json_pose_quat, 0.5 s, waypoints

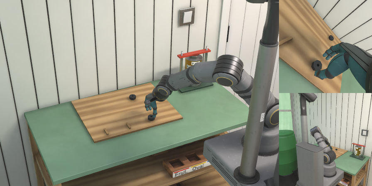R 439 282 53, 0 0 -100, 100 -1 0, 46, tips 13 10 104, 18 68 105, 4 68 106. Base. Camera -918 964 1096, 77 -36 -53, -42 -91 -1
{"arm": {"position": [0.439, 0.282, 0.053], "rotation": [0.002, 0.712, 0.703, 0.001], "gripper": 0.046, "thumb": [0.013, 0.010, 0.104], "index": [0.018, 0.068, 0.105], "middle": [0.004, 0.068, 0.106]}, "base": [0.000, 0.000, 0.000]}

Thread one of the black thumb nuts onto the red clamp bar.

{"arm": {"position": [0.439, 0.282, 0.029], "rotation": [0.005, 0.714, 0.700, 0.006], "thumb": [0.013, 0.009, 0.104], "index": [0.018, 0.069, 0.105]}}
